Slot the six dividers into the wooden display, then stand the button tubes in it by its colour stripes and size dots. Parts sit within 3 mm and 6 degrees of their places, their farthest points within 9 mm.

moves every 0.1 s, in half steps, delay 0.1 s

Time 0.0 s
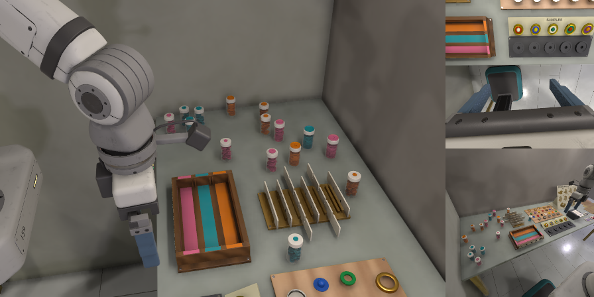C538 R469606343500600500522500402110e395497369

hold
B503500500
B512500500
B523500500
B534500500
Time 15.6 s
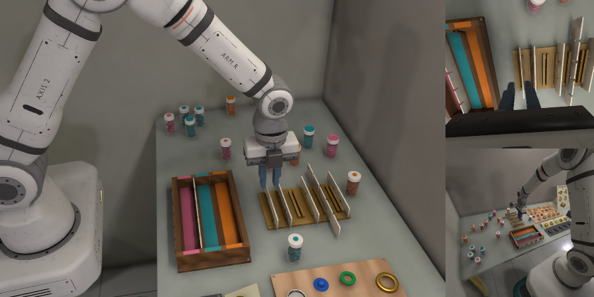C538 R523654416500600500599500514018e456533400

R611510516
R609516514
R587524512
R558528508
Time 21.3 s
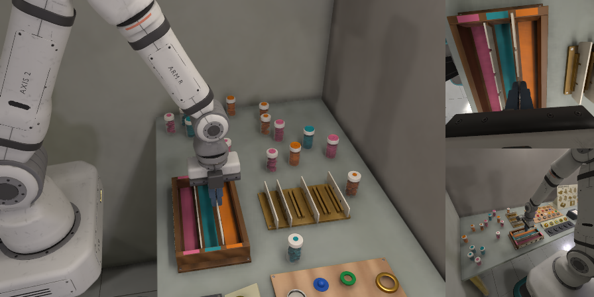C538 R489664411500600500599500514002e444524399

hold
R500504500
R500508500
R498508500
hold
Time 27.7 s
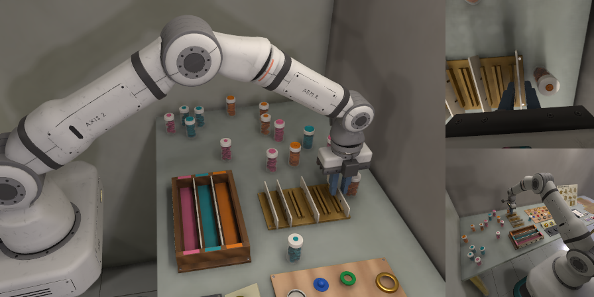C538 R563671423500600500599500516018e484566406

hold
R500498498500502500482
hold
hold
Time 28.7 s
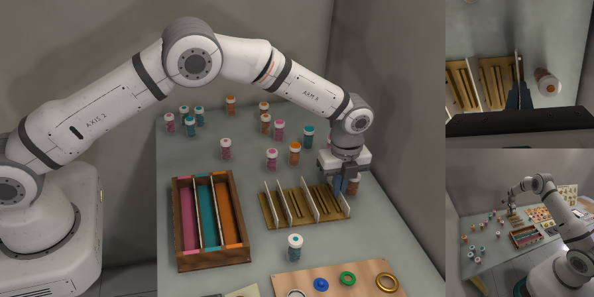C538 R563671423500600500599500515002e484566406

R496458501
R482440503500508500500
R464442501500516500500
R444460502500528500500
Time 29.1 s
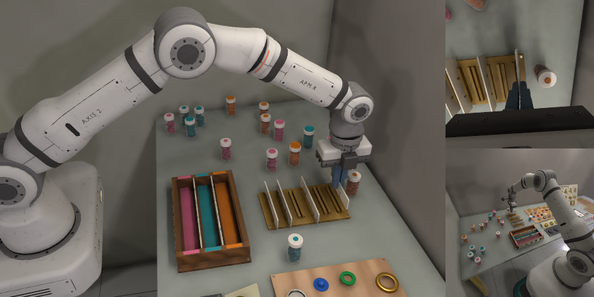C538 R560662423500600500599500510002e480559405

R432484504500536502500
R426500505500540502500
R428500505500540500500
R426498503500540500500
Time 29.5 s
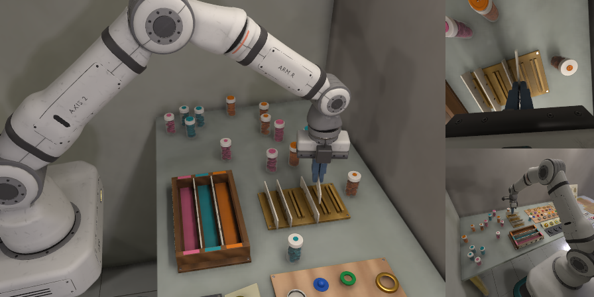C538 R546660424500600500599500484002e471548405

R426498505500540500500
R426500505500540502500
R426500505500540502500
R428500503500540502500
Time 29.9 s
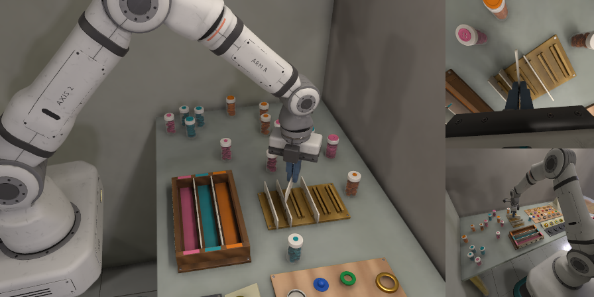C538 R533660425500600500592500460002e465541405

R428500503500540500500
R428500505500540500500
R426500505502540500500
R426500505502540502500
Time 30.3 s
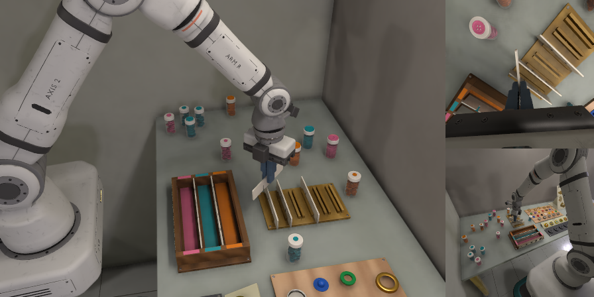C538 R517660425501600500575500434002e456533406

R426500503500542502500
R426498505500542502500
R428498505500540500500
R428500505500540500500
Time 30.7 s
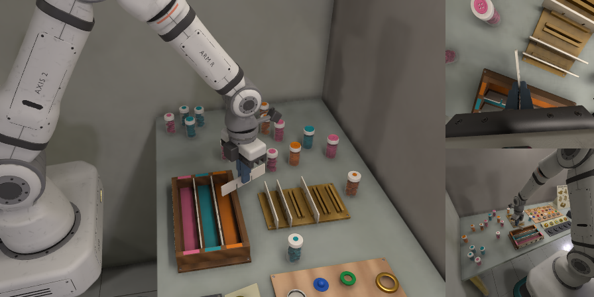C538 R502659426500600500553500415002e447528406

R426500505500540500500
R426500505500540500500
R428498503500540502500
R438500503500536502500
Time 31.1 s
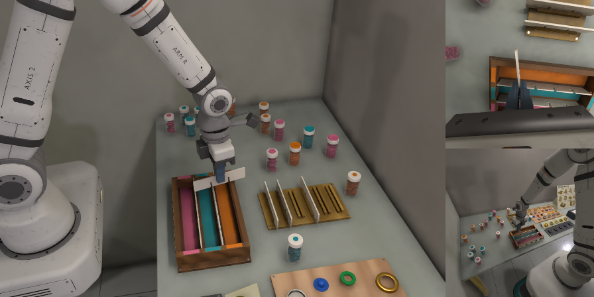C538 R489660427501600500531500405002e441524406

R450500503500528502500
R470500502500516500500
hold
hold
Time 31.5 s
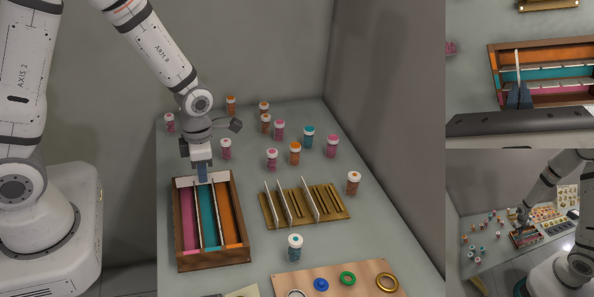C538 R481660427500600500514500401002e436522406

hold
R500510498
R500520498
R500522498
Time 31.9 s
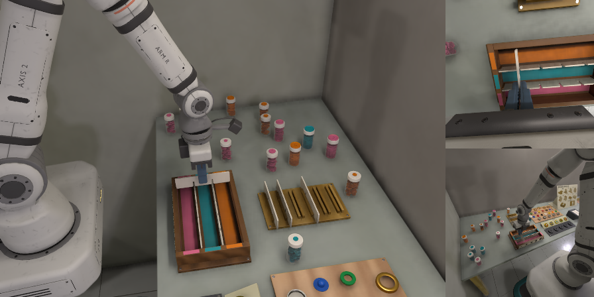C538 R481661427500600500514500401002e437523406

R500516500
R500510500
R500510500
hold
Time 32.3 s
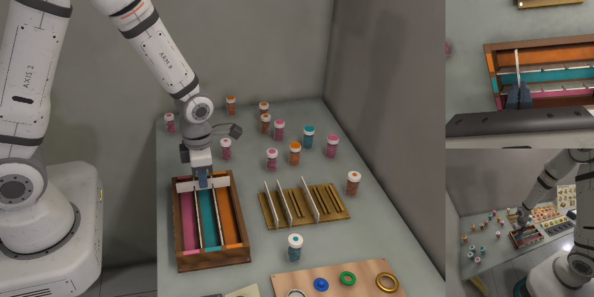C538 R481664427500600500514500401002e439524407

R500504500
hold
hold
R500508500
R500516500
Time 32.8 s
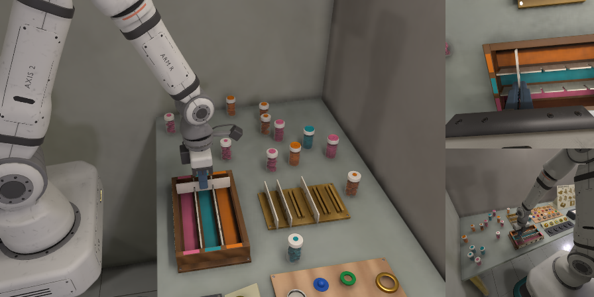C538 R481665427500600500514500401002e440524407

R500520500
R500518500
R500520500
R500524500
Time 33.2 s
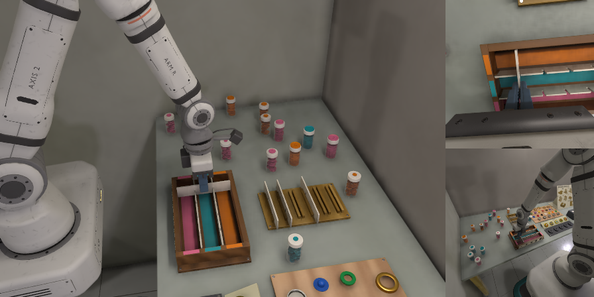C538 R481668427500600500514500401002e442526409

R500524500
R500518500
R500512500
hold
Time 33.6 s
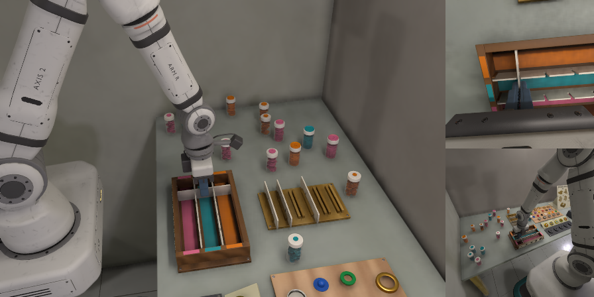C538 R481671427500600500514500401002e445528410

hold
R500500500
hold
hold
hold
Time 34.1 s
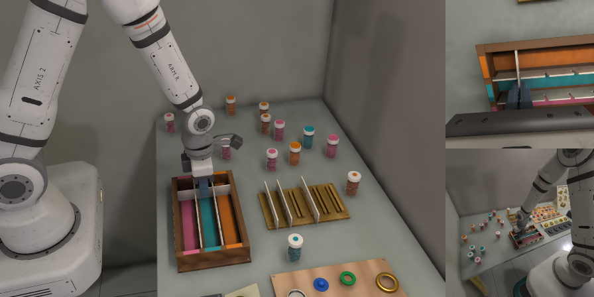C538 R481671427500600500514500401002e445528410

R500500500500500500513
hold
hold
hold
R500494500
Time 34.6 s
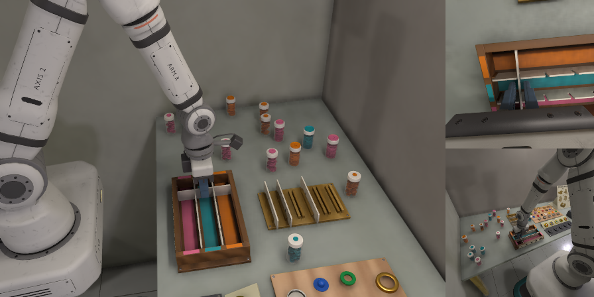C538 R481671427500600500514500401015e445528410

R502478500
R504464497500498500500
R510454497500490500500
R517458493500482500503
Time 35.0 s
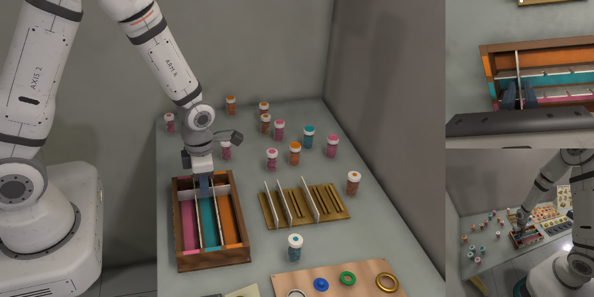C538 R481666427500600500515500401015e441525407

R525470492500470500500
R531484491500464500500
R535494491500460500500
R535498491500460500500
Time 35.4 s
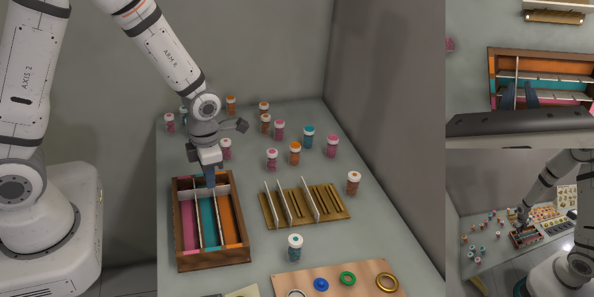C538 R487661425500600500536500407018e440524405

R535500489500460500500
R535500489500460500500
R535500489498460500500
R537500491498460498500
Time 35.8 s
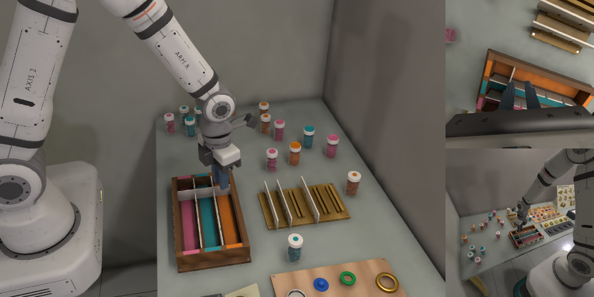C538 R493661423500600500558500418018e443525404

R537500491500462498500
R535498491500462500500
R535498489500460500500
R535500489500460500500
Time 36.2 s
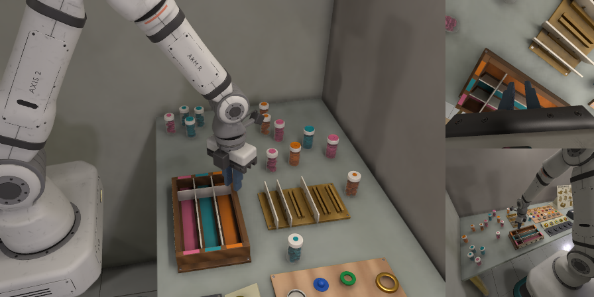C538 R500661422500600500577500437018e447527404

R537500489500460500500
R535500489500460500500
R535500491500460500500
R535498491500460498500
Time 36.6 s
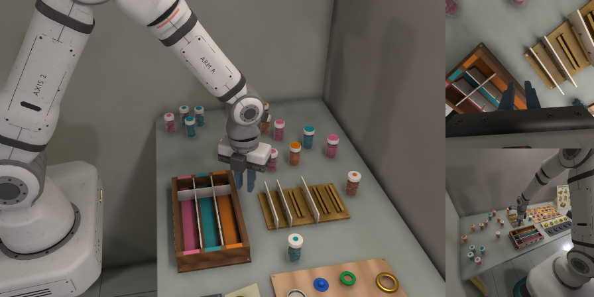C538 R507661419500600500592500461018e451529403

R535500489500462498500
R535500489500462500500
R537500489500460500500
R535498491500460500500
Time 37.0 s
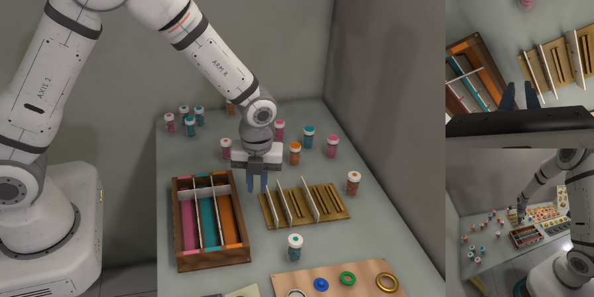C538 R514661417500600500599500487018e455532402

R531500491500464500500
R527500492500472500500
R516500496500484498500
hold
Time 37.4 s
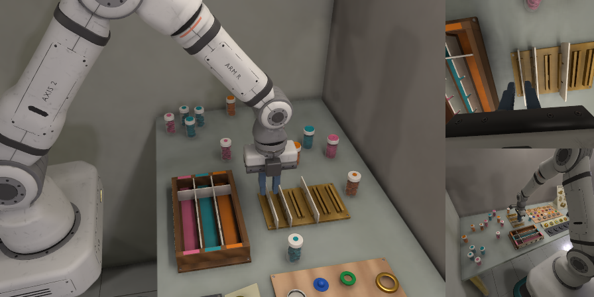C538 R521661416500600500599500512018e458534401

hold
hold
R500512500
R500524500
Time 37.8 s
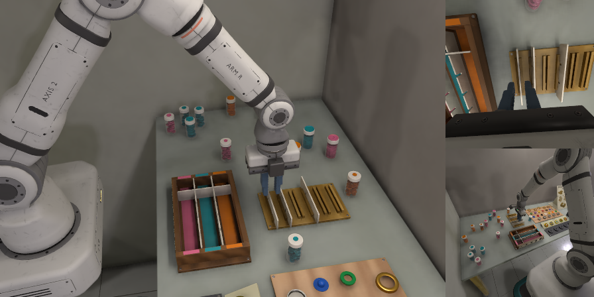C538 R521661416501600500599499515018e458534401

R500538500
R500542502
R498540500
R500530500
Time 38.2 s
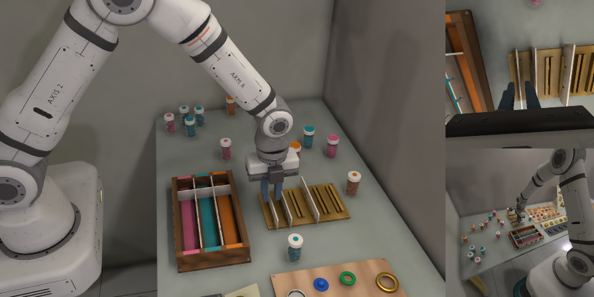C538 R521667416500600500599500514018e462537402

R500516500
R500506500500500500500
R500500500
R500498500500500500482
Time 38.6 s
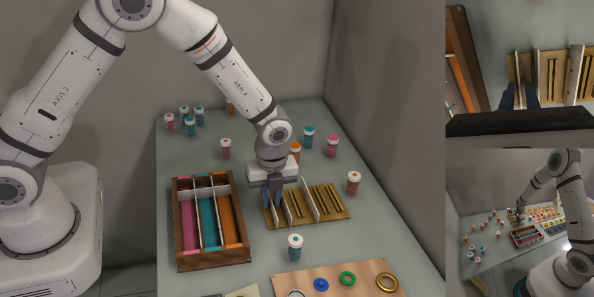C538 R521671416500600500599500514018e464540402

hold
hold
R500500500
hold
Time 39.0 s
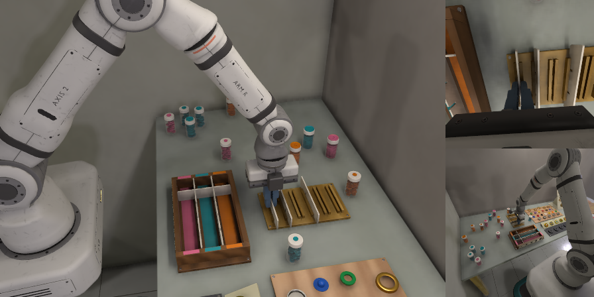C538 R521671416500600500599500514002e464540402

hold
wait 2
R500480500
R496458501
R486446500500504500500
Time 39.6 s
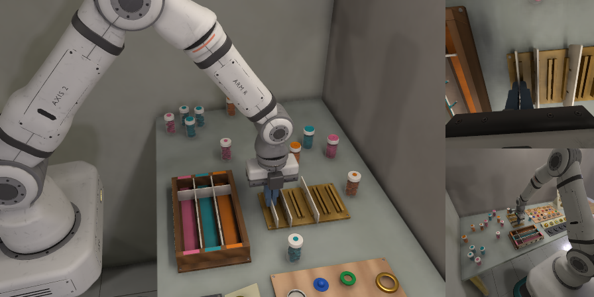C538 R522669416500600500599500514002e464539402

R471452498500510500500
R467466499500522502500
R467480499500532502500
R468492501500540502500
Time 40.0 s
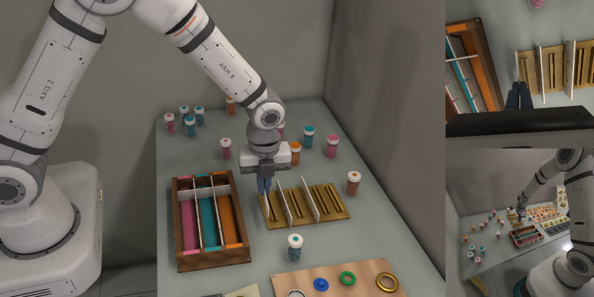C538 R516660416500600500600500501002e455532401

R468496501500542500500
R468496501500540500500
R468498501500540500500
R468500501500540500500
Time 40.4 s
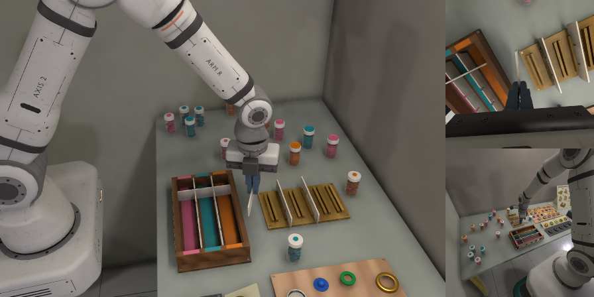C538 R510660416500600500597500476002e452530401

R466500501500540500500
R465500499500540500500
R467500499500540502500
R467500499500540502500
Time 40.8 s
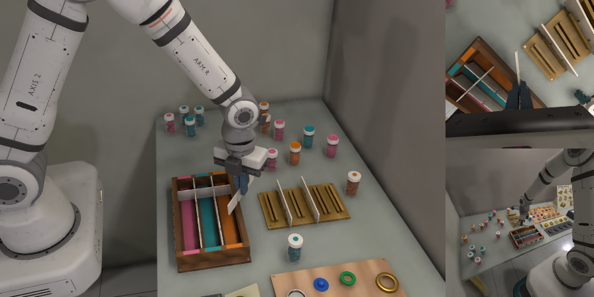C538 R503660416500600500587500450002e448527401

R468500501500540500500
R466500501500540500500
R468498501500540500500
R468500501500540500500
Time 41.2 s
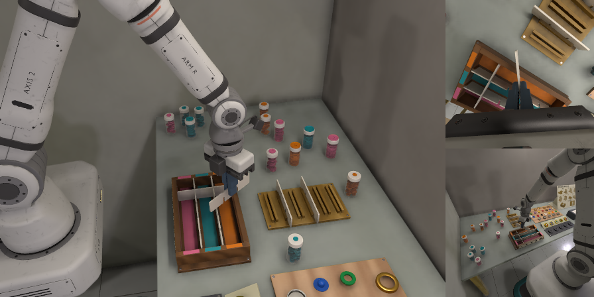C538 R497660416500600500569500428002e445525401

R468500501500540500500
R468498501500540500500
R465500499502540500500
R465500499502540500500
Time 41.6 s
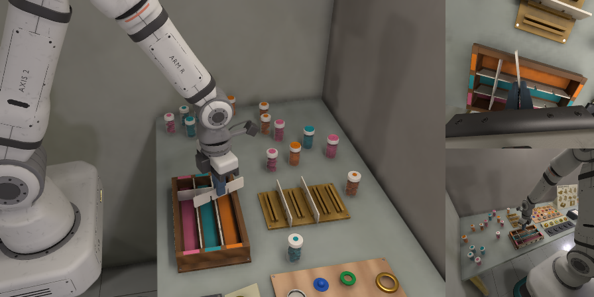C538 R489660416500600500543500410002e440523400

R467500499500540500500
R470500500500538502500
R474500500500534502500
R482498501500522500500
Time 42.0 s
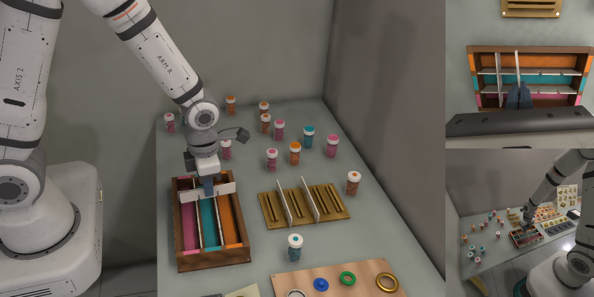C538 R484660415500600500521500402002e438522400

hold
hold
hold
R502512500
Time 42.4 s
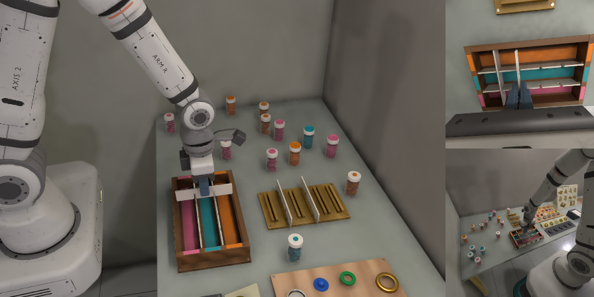C538 R482660416500600500514500401002e436521400

R502520500
R502522500
R500514500
R498512500
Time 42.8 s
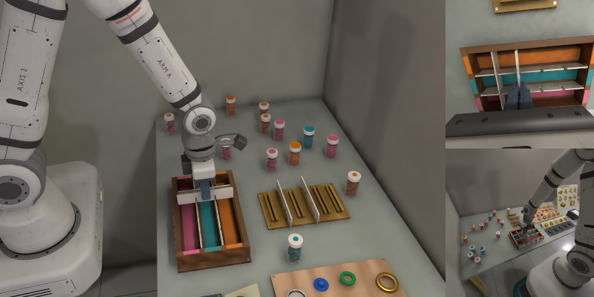C538 R483663416500600500514500401002e439523401

R500510500
R500506500
hold
hold
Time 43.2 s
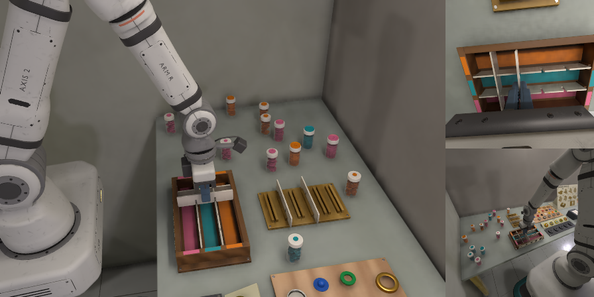C538 R483664416500600500514500401002e441523402

R500510500
R500518500
R500520500
R500518500
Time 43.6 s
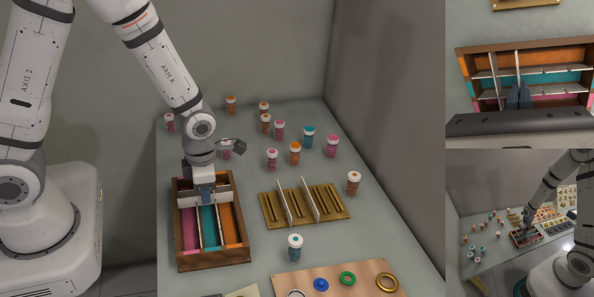C538 R483666416500600500514500401002e442524402

R500520500500500500500
R500524500
R500524500
R500518500
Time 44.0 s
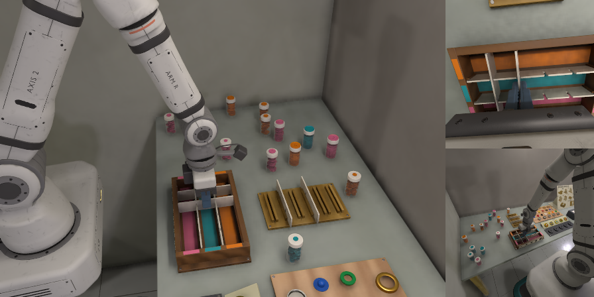C538 R483670416500600500514500401002e446526403

hold
hold
R500500500
hold
hold
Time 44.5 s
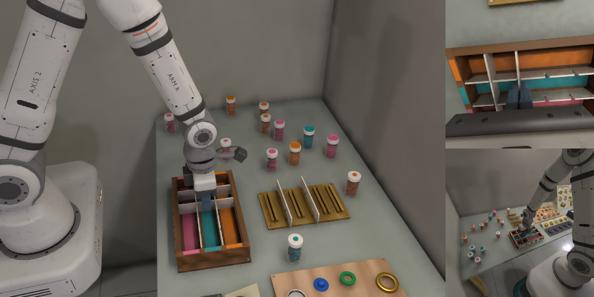C538 R483671416500600500514500401002e447527404

hold
R500500500500500500513
hold
hold
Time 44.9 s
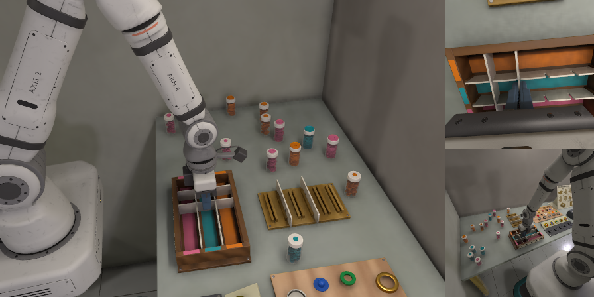C538 R483671416500600500514500401006e447527404

hold
R500498500
R500486500
R502470500
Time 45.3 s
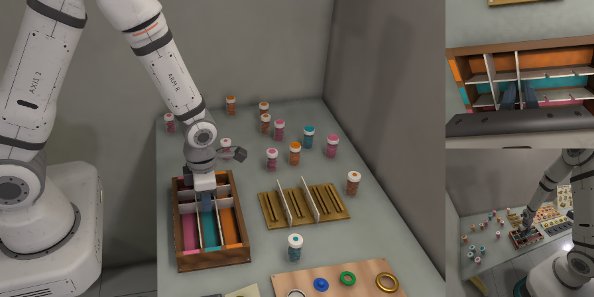C538 R483670416500600500514500401015e446527403

R508456499500494500500
R514452500500486500503
R524462500500476500500
R533476501500466500500
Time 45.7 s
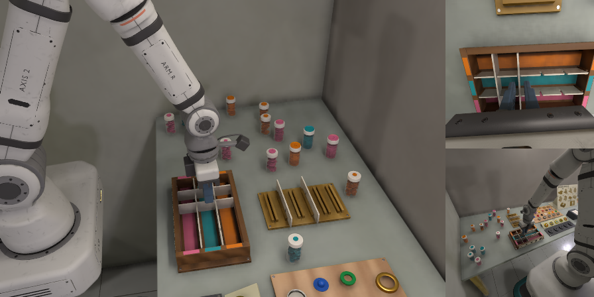C538 R485663416500600500521500402016e441523401

R538490500500460500500
R540498500500460500500
R540500500500460500500
R542500500500460500500
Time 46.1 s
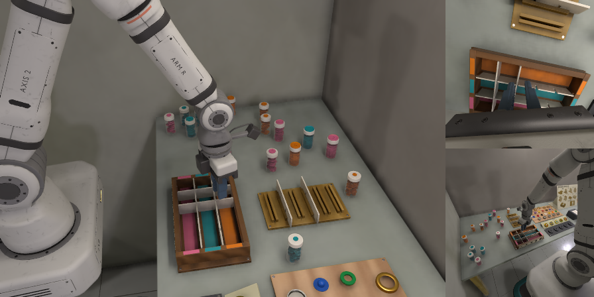C538 R493661416500600500549500413018e443525401

R542500500500460500500
R540500500500462500500
R541500502500460498500
R541500502500460498500
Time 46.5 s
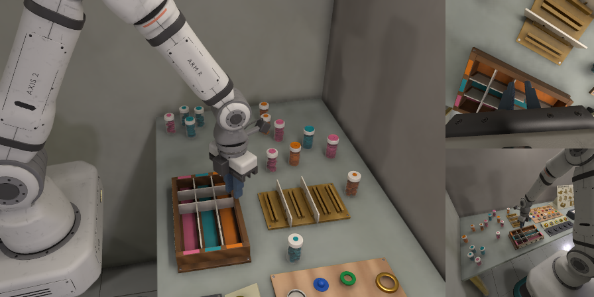C538 R502661416500600500571500429018e448527401

R540500500500460500500
R542500500500462500500
R540500500500460500500
R541500502500460498500
